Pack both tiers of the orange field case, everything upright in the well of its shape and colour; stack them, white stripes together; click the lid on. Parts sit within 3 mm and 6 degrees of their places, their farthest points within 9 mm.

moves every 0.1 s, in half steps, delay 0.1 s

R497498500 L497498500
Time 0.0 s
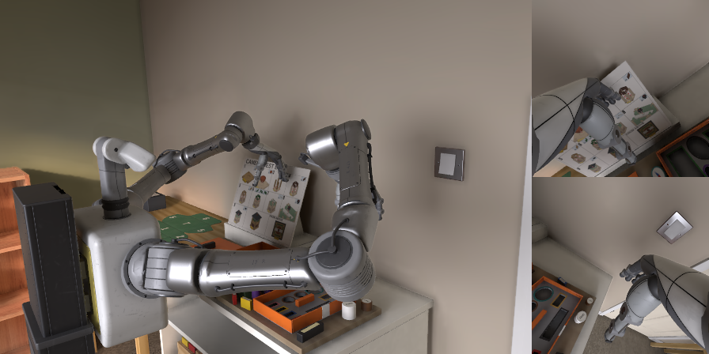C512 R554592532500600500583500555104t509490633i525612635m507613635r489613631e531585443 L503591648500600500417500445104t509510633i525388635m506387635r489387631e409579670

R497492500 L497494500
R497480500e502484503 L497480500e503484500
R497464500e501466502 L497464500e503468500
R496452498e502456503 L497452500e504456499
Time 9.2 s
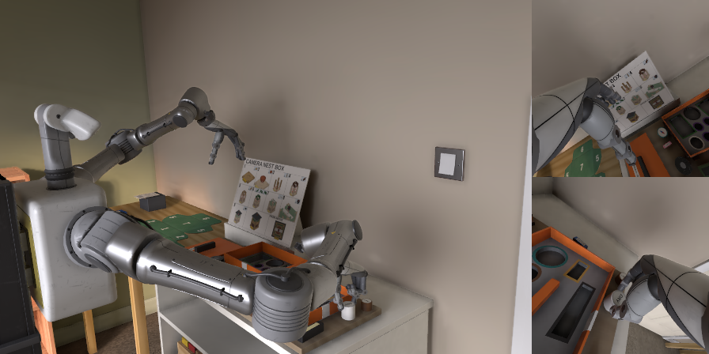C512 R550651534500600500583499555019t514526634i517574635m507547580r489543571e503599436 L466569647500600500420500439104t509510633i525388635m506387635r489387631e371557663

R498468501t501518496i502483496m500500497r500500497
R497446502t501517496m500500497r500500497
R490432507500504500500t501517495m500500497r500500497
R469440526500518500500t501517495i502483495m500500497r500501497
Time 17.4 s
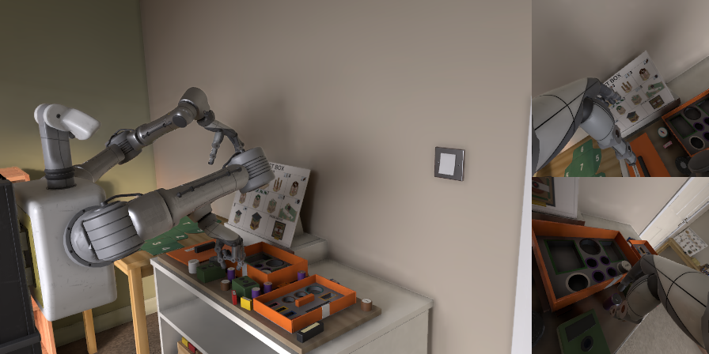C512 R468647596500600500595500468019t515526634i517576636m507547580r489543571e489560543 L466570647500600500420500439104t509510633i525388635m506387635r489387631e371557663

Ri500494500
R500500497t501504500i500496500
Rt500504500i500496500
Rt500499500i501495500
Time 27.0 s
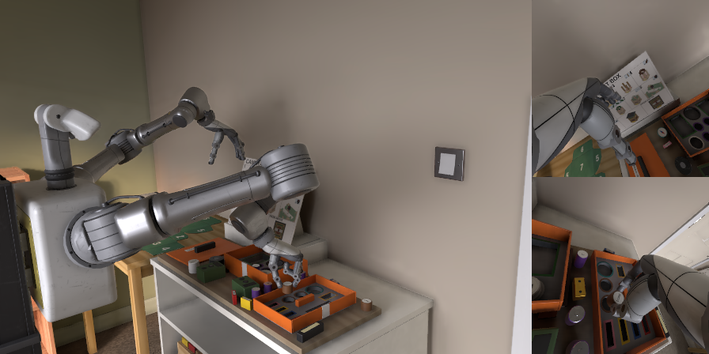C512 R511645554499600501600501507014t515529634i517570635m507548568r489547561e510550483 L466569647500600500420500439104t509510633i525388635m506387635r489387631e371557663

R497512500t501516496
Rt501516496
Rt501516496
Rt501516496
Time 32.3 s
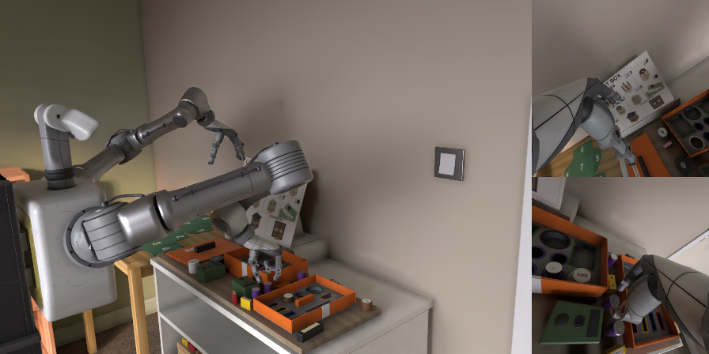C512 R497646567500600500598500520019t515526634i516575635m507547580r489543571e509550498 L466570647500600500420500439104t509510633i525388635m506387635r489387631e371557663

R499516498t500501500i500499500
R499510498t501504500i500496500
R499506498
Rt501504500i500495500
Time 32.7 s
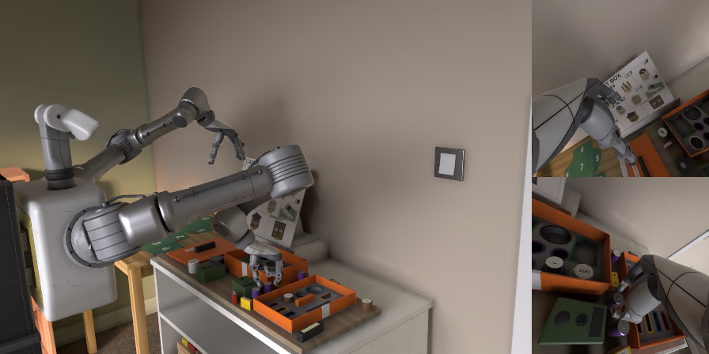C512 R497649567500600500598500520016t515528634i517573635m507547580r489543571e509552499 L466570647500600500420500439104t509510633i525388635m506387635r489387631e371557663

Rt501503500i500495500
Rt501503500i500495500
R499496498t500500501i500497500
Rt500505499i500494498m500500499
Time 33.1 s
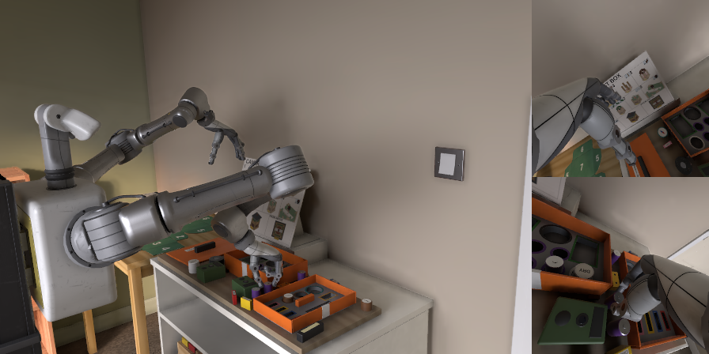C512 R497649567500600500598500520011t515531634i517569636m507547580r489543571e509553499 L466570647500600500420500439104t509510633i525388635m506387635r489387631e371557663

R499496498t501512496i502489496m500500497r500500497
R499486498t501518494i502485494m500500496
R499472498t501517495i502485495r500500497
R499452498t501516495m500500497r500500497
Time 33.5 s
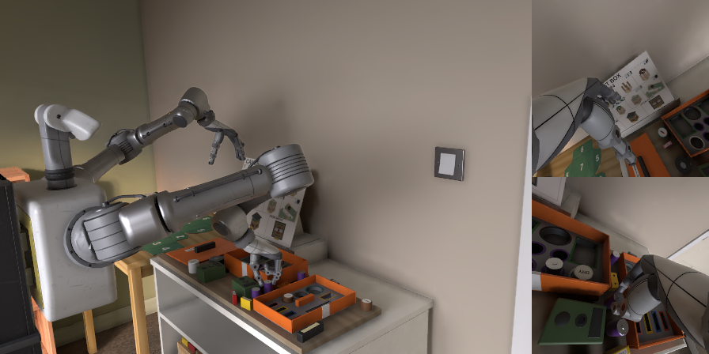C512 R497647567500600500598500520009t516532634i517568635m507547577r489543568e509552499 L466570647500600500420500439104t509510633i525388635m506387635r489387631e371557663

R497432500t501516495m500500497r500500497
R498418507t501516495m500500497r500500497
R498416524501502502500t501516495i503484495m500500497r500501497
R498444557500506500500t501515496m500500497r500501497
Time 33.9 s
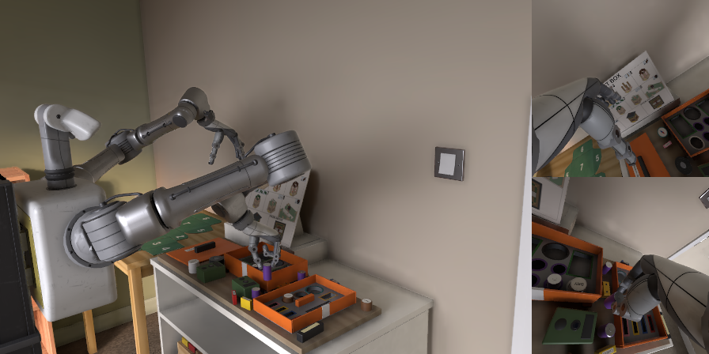C512 R497633568500600500598500520009t516533633i516568635m507547573r489543565e507544495 L466569647500600500420500439104t509510633i525388635m506387635r489387631e371557663

R495478586500510500500t501515496m500500497r500501497e480500583
R493502600500510500500t501516496m500500497r500501498e478514597
R496514601500510500500t501516495m500501497r500501498e475524597
R495524596500510500500t501516495r500501499
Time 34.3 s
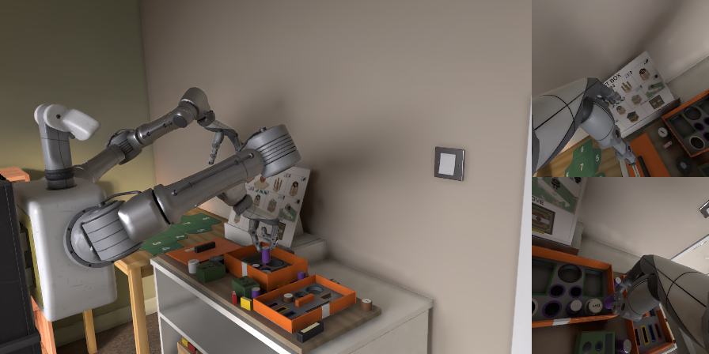C512 R496628584500600500599500514009t516532634i517568635m507547570r489545562e503542508 L466570647500600500420500439104t509510633i525388635m506387635r489387631e371557663

R495534586502510499500t501516495r500502499
R495544559t501516495
R497548530t501516495
R500538507t501516495
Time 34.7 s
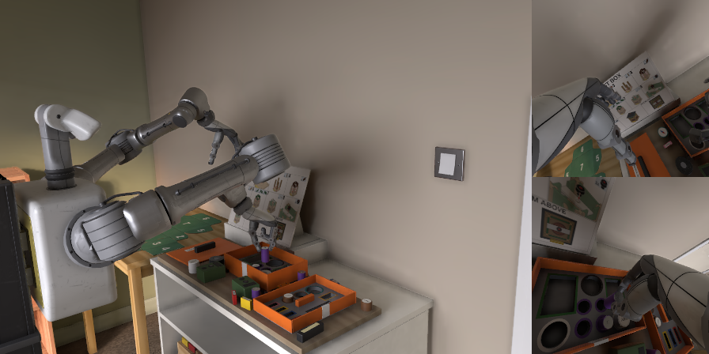C512 R496637603500600499600500507009t516533634i517568635m507548568r489547560e498549526 L466570647500600500420500439104t509510633i525388635m506387635r489387631e371557663

R500522497t501516495
R499510496t501516495
R499504498t501516495
Rt501516495
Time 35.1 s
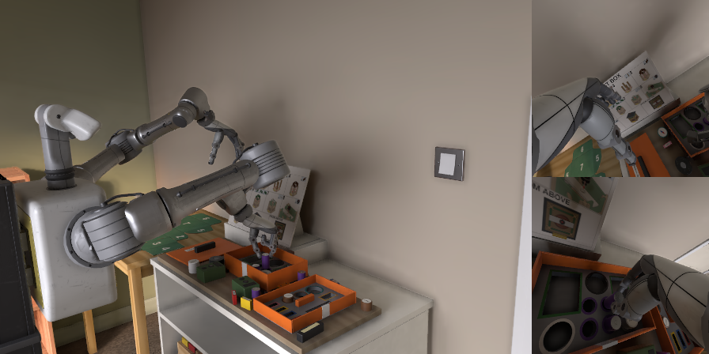C512 R496642604500600500600500507009t516533634i517568635m507548568r489547560e498553528 L466569647500600500420500439104t509510633i525388635m506387635r489387631e371557663

Rt501516495
Rt501516495
R499498496t501516495
R499498496500502500500t501516495
R499500496t501516495
R499502496503502500500t501516495
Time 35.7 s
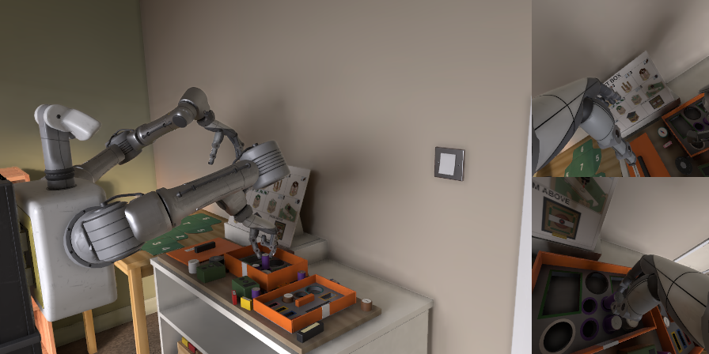C512 R496642604500600500600500507009t516533634i517568635m507548568r489547560e498554529 L466570647500600500420500439104t509510633i525388635m506387635r489387631e371557663

R499506496t502516495
R499506496t502516495
R499508498t502516495
R499508498t502516495
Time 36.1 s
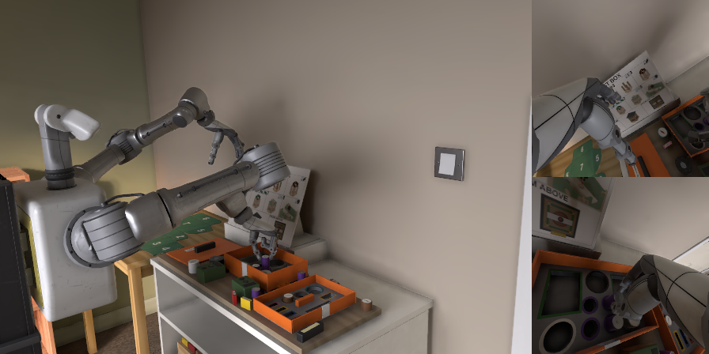C512 R496644604500600501600500506009t516533634i517568635m507548568r489547560e498554528 L466570647500600500420500439104t509510633i525388635m506387635r489387631e371557663

Rt502516495
Rt502516495
Rt502516495
Rt502516495
Rt502516495
Rt502516495
R500498497t502516495
Rt502516495
Rt502516495
R499498496t502516495
Rt502516495i502485495
Rt502516495
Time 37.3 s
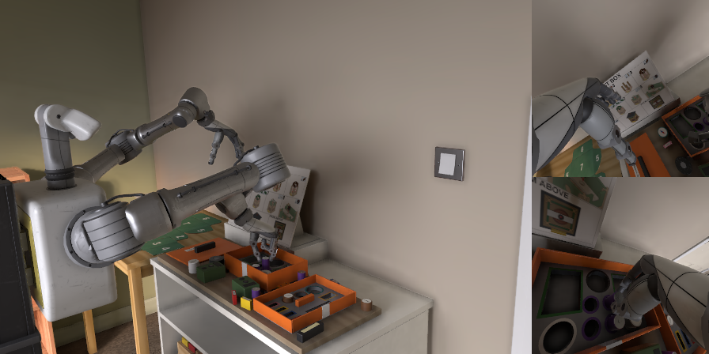C512 R496645603500600501600500506009t516533634i517568635m507548568r489547560e498555529 L466570647500600500420500439104t509510633i525388635m506387635r489387631e371557663

R500502497t502516495
R500510497498500501500t502516495
R500514497498500504500t501508498i501492498
R500512497t500499500i500499500
R500506497i500501500
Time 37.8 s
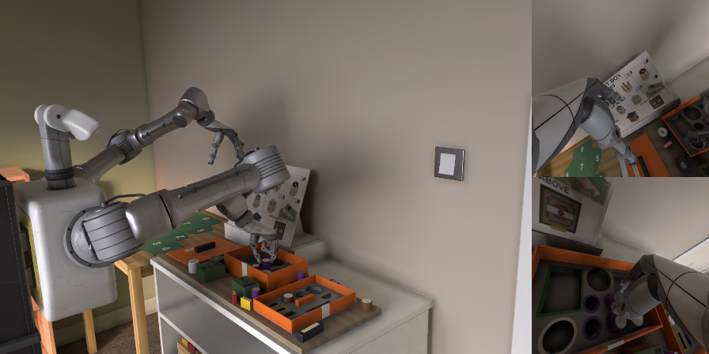C512 R496647603498600500600502506010t516533634i517568635m507548568r489547560e498557529 L466570647500600500420500439104t509510633i525388635m506387635r489387631e371557663

R499502498
Rt500500499i500501500
Rt500499500i500501500
Rt499497500i500503500
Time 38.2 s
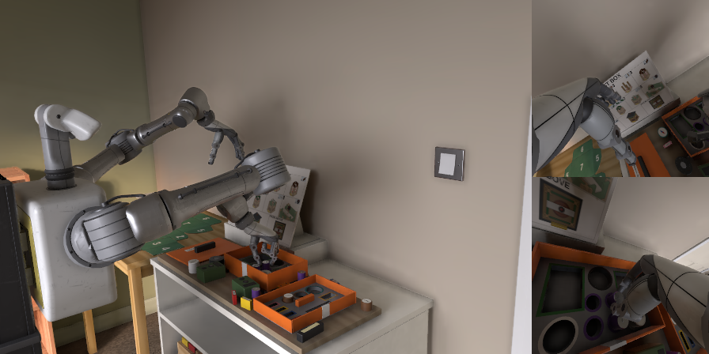C512 R496648604498600500600502506012t515531634i517570635m507548568r489547560e498558529 L466570647500600500420500439104t509510633i525388635m506387635r489387631e371557663

R499496496
R499488496m500500501
R500476497i500501500m500499506r500498505
R504468489500494500500t500499500i499501500
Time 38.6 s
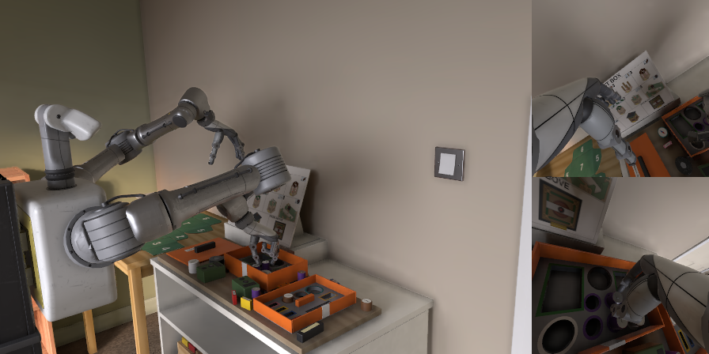C512 R496647603498600500600502506016t515528634i517573635m507548568r489547560e498557529 L466570647500600500420500439104t509510633i525388635m506387635r489387631e371557663

R509464473500484497500i499501500m500500507r500499506
R515466456501474494500t499496500i499504500m500500506r500499506
R520474444502468493500t499493500i500507500m500500505r500499505
R524484439502464493500t499491500i500509500r500498504
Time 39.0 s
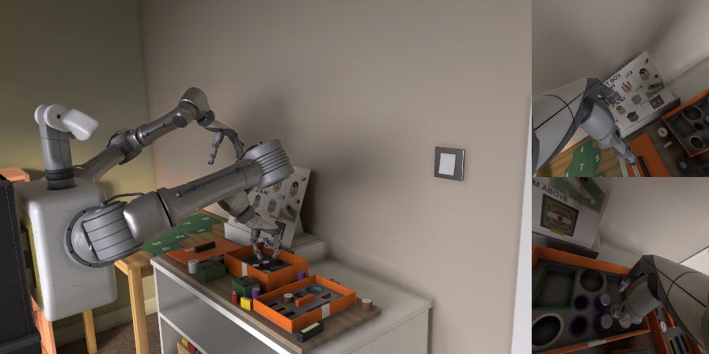C512 R498640599500600500599500517018t515527634i516575635m507547576r489545567e501551521 L466570647500600500420500439104t509510633i525388635m506387635r489387631e371557663

R524490439502462493500m500500502r500499502
R524494439502462493500
R524498439504464495500
R524506439505464494500
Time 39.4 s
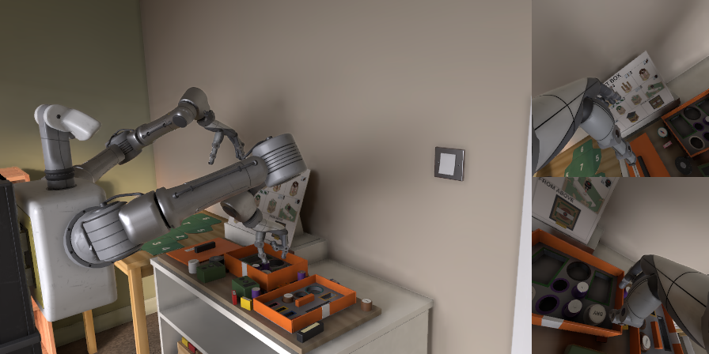C512 R503638586506600503590494544031t513518634i516583635m507547580r489543571e507546503 L466570647500600500420500439104t509510633i525388635m506387635r489387631e371557663

R524516439505462494500
R518530451505470496500
R509546473502484499500
R503550490
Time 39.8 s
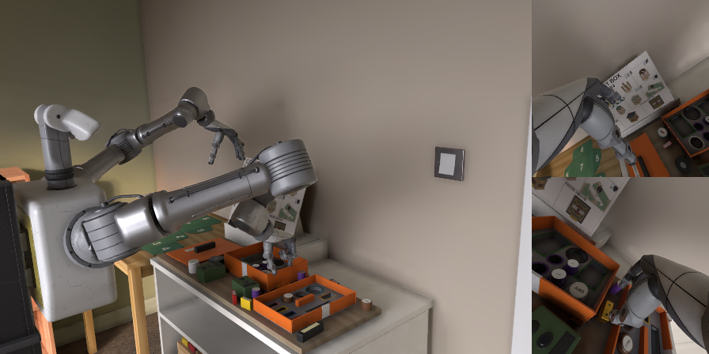C512 R508640575509599508576489564031t513518634i516584635m507547580r489543571e510548483 L466569647500600500420500439104t509510633i525388635m506387635r489387631e371557663

R499536498e505522516
R497518500502500499500
R497506500
hold
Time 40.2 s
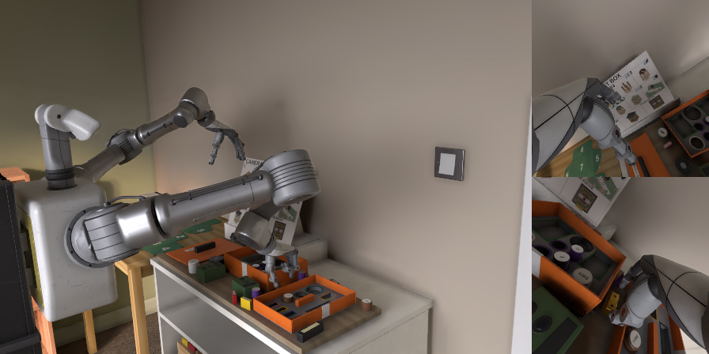C512 R509650573508599509573488567031t513518634i516584635m507547580r489543571e511553484 L466570647500600500420500439104t509510633i525388635m506387635r489387631e371557663

R499500498
hold
R499498498
hold
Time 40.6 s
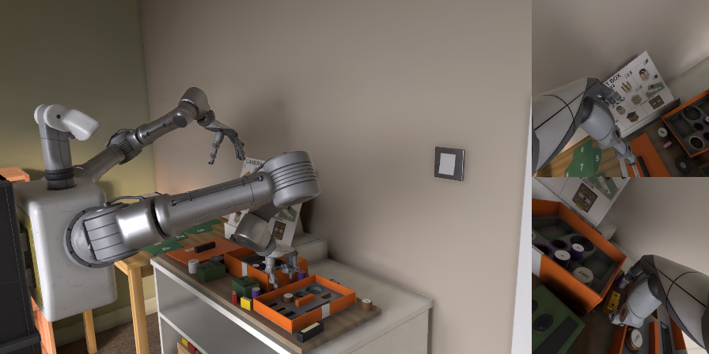C512 R509650573509599509573488567031t513518634i516584635m507547580r489543571e511553484 L466569647500600500420500439104t509510633i525388635m506387635r489387631e371557663

hold
R497508500
R496516501500498500500
R496518501
R497518500t500502500i500498500
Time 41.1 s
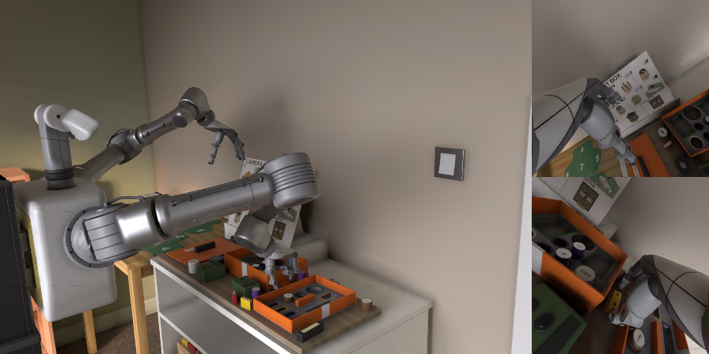C512 R508652573509599509573488567031t513518634i516584635m507547580r489543571e512555485 L466569647500600500420500439104t509510633i525388635m506387635r489387631e371557663

R499512498t501505500i500495500
R499504498
Rt501504500i500495500
Ri500495500
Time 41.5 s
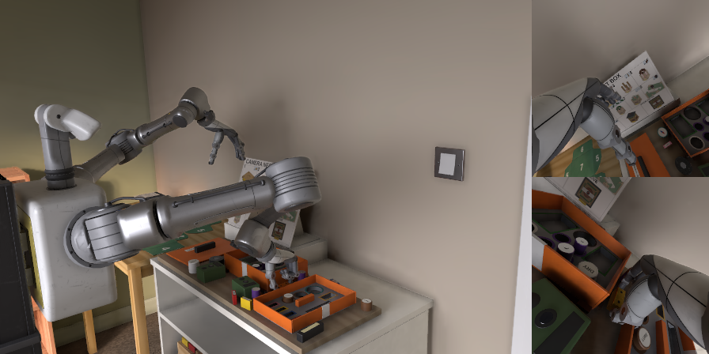C512 R508655573508599509573488568026t514522634i516580635m507547580r489543571e512557486 L466570647500600500420500439104t509510633i525388635m506387635r489387631e371557663

Rt500502500i500496499
Rt500511498i501488497m500500498r500500498
Rt501520496i502481495m500500496r500500497
Rt502523495i503480495r500500497
Rt502523495i503479495m500500497r500500497
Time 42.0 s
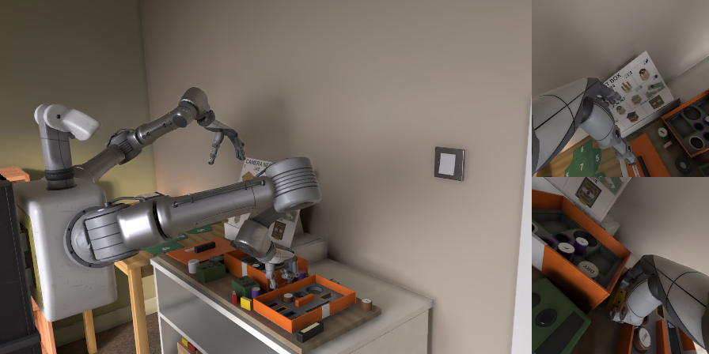C512 R508655573508599509573488568023t514522634i516577635m507547579r489543570e512557486 L466570647500600500420500439104t509510633i525388635m506387635r489387631e371557663

R499496498t502523494i503478494m500500497r500500497
R499486498t501522494m500500497r500500497
R496472498t502522494m500500497r500500497
R496452498t502522494m500500497r500501497
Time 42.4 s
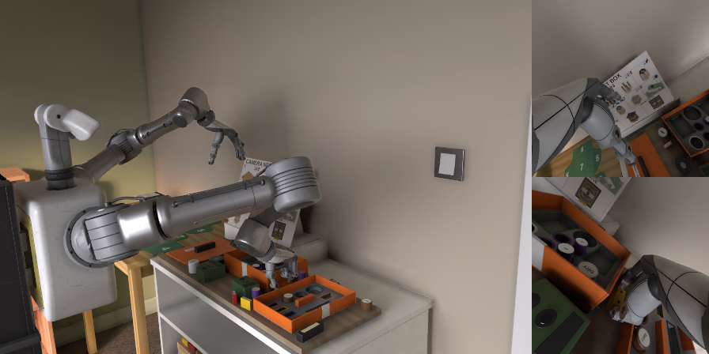C512 R508654573509599509573488568022t514524634i517577635m507547574r489543566e512556485 L466570647500600500420500439104t509510633i525388635m506387635r489387631e371557663

R505438496t502522494m500500497r500501497
R531440484499502498500t502522494m500500497
R559456468500506500500t502522494m500500497r500501498
R579480458500508500500t502522494m500501498e494486449
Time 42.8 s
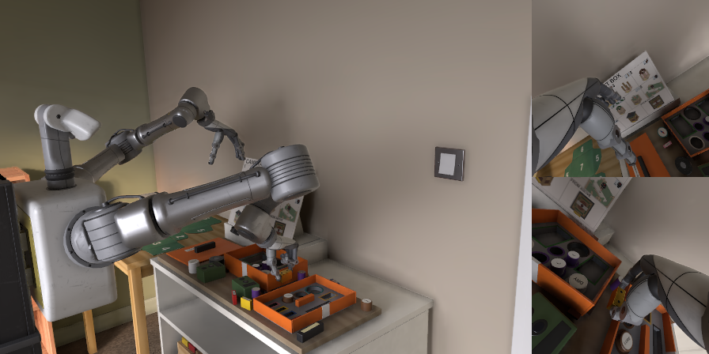C512 R511643572509599508573488567022t514524634i517577635m507547570r489544562e510549480 L466569647500600500420500439104t509510633i525388635m506387635r489387631e371557663

R586498455500508500500t502522494m500501498r500501499e497498457
R587512456500508500500t502522494r500502499e501512462
R583522457500508500500t502522494e503516470
R563528464500506500500t502522494
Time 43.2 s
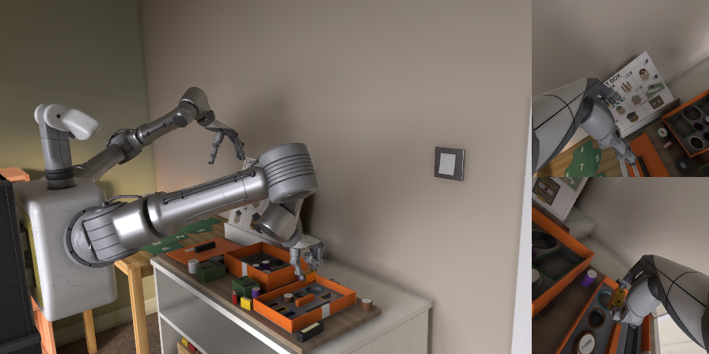C512 R529642563509599508577488563023t514524634i517577635m507548568r489546561e509548469 L466569647500600500420500439104t509510633i525388635m506387635r489387631e371557663

R542528476t502522494
R522524489t502522494
R506516495t502522494
R499508498t502522494
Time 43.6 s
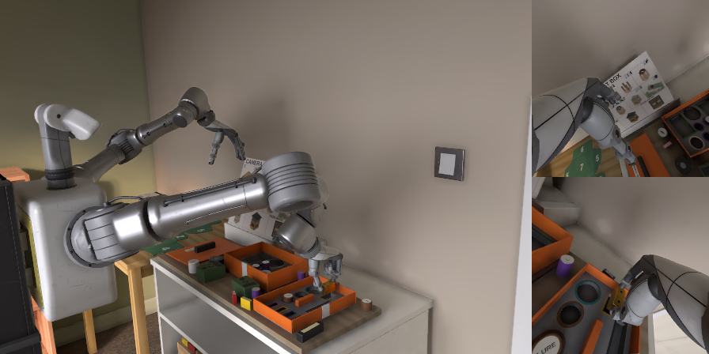C512 R540648557509599508578488561023t514524634i517577635m507548567r489547560e510551466 L466570647500600500420500439104t509510633i525388635m506387635r489387631e371557663

R497502500499502498500t502522494
Rt502522494
Rt502522494
Rt502522494
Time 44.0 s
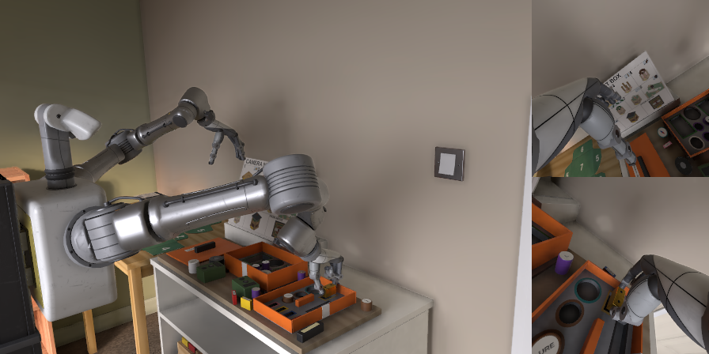C512 R540650557510599507579488560023t514524634i517577635m507548567r489547560e510552467 L466569647500600500420500439104t509510633i525388635m506387635r489387631e371557663

Rt502522494
R497498500t502522494
Rt502522494
R496498501t502522494
Rt502522494
Rt501522494
Rt501522494
R497498500t501522494
Rt501522494
R497498500503500500500t501522494
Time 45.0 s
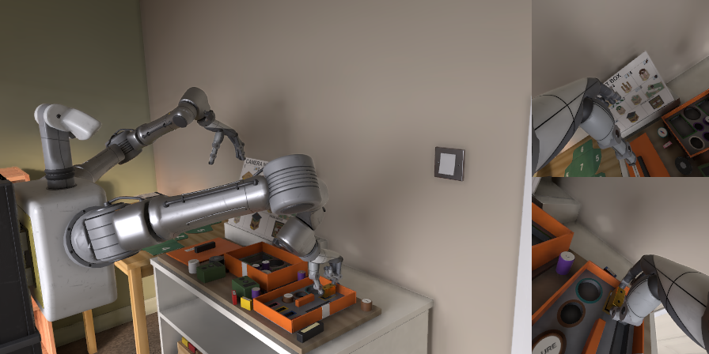C512 R540650558510599507579488560023t514524634i517577635m507548567r489547560e510552467 L466569647500600500420500439104t509510633i525388635m506387635r489387631e371557663

R499498498t501522494
R499502498t501522494
R499504498t501522494
R497508500t501522494
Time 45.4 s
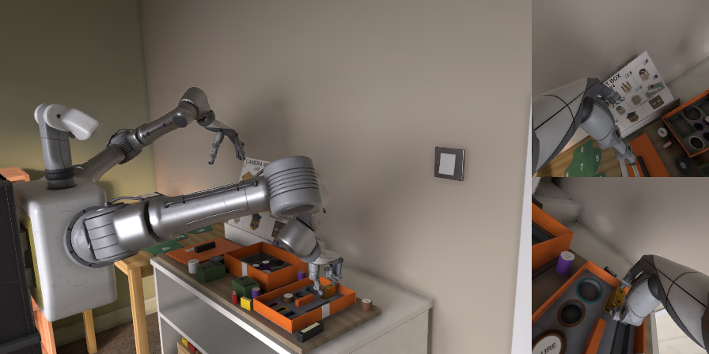C512 R540651558509599508579488560023t514524634i517577635m507548567r489547560e511553467 L466569647500600500420500439104t509510633i525388635m506387635r489387631e371557663

R497508500t501522494
R497506500t501522494
Rt501522494
Rt501522494i503478494
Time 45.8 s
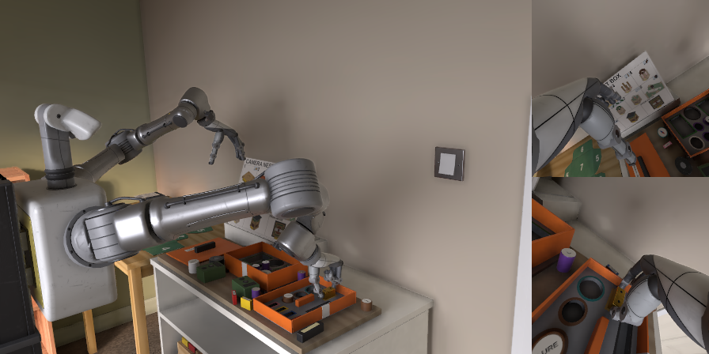C512 R540653558509599508579488560023t514524634i517577635m507548567r489547560e511554467 L466570647500600500420500439104t509510633i525388635m506387635r489387631e371557663

Rt501522494
Rt501522494
R499498498t501511498i501489498
R497500500t500499500i499500500
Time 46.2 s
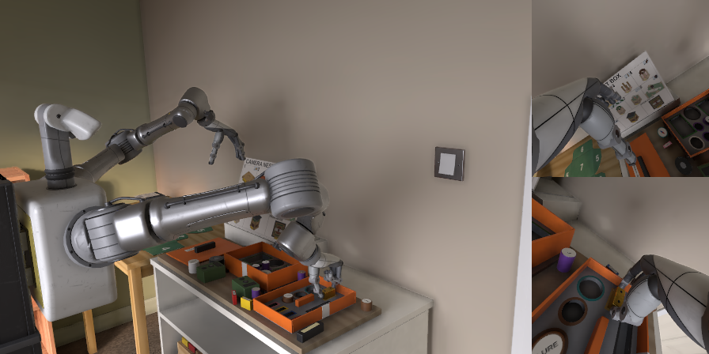C512 R540653558509599508579488560023t514524634i517577635m507548567r489547560e511554467 L466569647500600500420500439104t509510633i525388635m506387635r489387631e371557663

hold
R497498500i500501500
Rt500499500
R496498498t500499500i501501500
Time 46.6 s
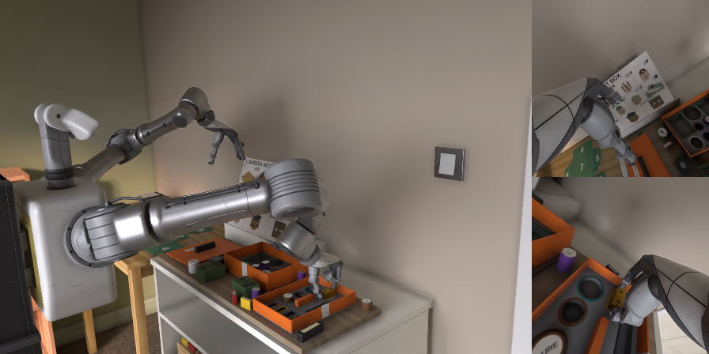C512 R540653558509599508579488560025t514522634i516579635m507548567r489547560e511554467 L466569647500600500420500439104t509510633i525388635m506387635r489387631e371557663

Rt499496500i500504500
R498496497t499496500
R498494497t499496500
R497492500t500498500
